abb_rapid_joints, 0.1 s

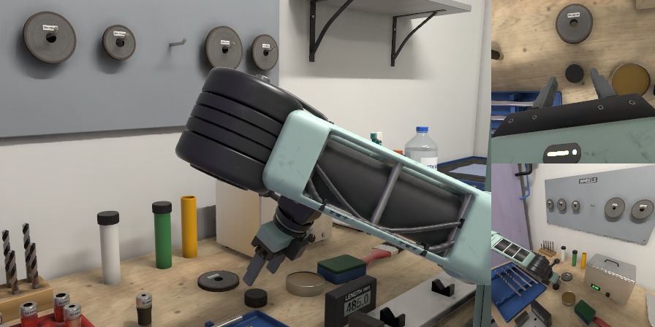R joints 34 65 -83 130 -74 -67 -92, 218 -606 968, 9 -50 -86, -98 -18 0, 63. Torso joints 692. Camera 769 -10 1311, -64 -75 -16, -76 65 0
MoveAbsJ [34.5,64.7,-83.3,129.6,-73.6,-66.9,-92.1], vmax, fine, tool0;
g_MoveTo 63.1;
Set_torso [691.8];

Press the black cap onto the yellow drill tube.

MoveAbsJ [35.1,65.3,-82.2,129.2,-72.5,-66.8,-92.5], vmax, fine, tool0;
